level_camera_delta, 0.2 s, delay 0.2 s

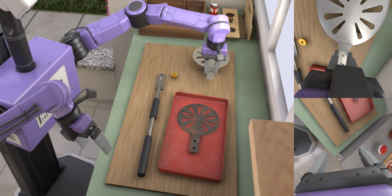R -158 784 589, 42 90 -7, 76 -40 -51, 94. L 256 895 1055, 0 100 0, 99 0 -15, 30. Camera 969, -1 71 71, 100 1 0

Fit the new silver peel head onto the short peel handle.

R500500500 L453495507500501500470
